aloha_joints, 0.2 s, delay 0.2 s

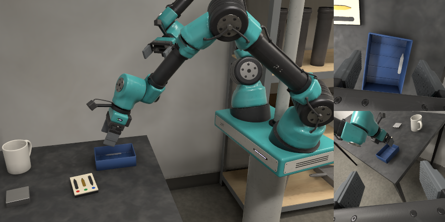R joints 20 -2 132 88 41 48, 432 -271 311, 75 57 -32, 58 -81 -7, 94. L joints -22 49 104 -73 24 -104, 706 -11 107, 43 -6 -90, -14 -99 0, 87. Camera 920 1051 656, -35 -85 -39, -93 38 0
[-0.380, 0.858, 1.818, -1.270, 0.421, -1.811, 0.92, 0.353, -0.041, 2.302, 1.529, 0.722, 0.846, 1.00]

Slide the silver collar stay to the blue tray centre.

[-0.372, 0.862, 1.823, -1.296, 0.415, -1.789, 0.92, 0.352, -0.041, 2.302, 1.529, 0.722, 0.846, 1.00]
